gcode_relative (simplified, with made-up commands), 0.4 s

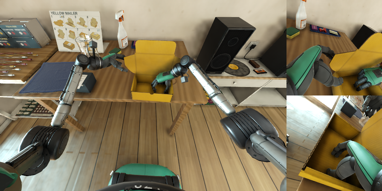R 572 -75 768, -7 3 -100, 12 99 2, 45, tips 16 17 124, 24 77 125, 6 77 125, -10 40 66, -21 39 60. L 641 126 894, -1 -87 -50, -100 1 0, 68, tips 15 -5 124, 23 -88 126, 7 -88 125, -10 -40 66, -22 -39 60. Base. Head 3 43. Camera 145 5 1261, 61 4 -79, 5 -100 -1

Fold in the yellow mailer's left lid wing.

T1 G91 G1 X0.0 Y0.0 Z0.0 A0.0 B0.0 C0.0 S51.1
T1 M100 (thumb) -2.1 -1.6 0.2
T1 M100 (middle) 0.1 1.2 0.4
T2 G91 G1 X-15.7 Y0.4 Z0.5 A0.0 B-0.1 C0.5 S67.8
